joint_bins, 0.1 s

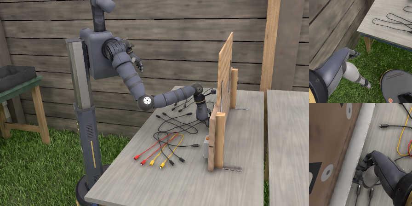R joints 12 36 0 84 20 -88 148, 525 -510 52, 66 5 -75, -62 -54 -58, 5, tips 17 32 106, 18 62 107, 6 43 70, -10 40 62, -21 40 56. L joints 21 92 -39 125 78 -50 50, 390 331 192, -27 -33 -90, -95 -9 31, 96, tips 15 12 123, 21 -106 124, 4 -106 125, -13 -107 122, -28 -104 102. Torso joints 782. Base. Camera -421 -1780 828, 38 84 -38, 90 -43 -5

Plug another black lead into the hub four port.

127 128 128 129 128 127 128 44 128 128 127 128 128 128 128 128 129 128 128 128 128 128 128 128 128 128 128 128 128 128 255 128 128 128 128 128 128 128 128 128 128 128 128 128 128 128 128 128 128 128
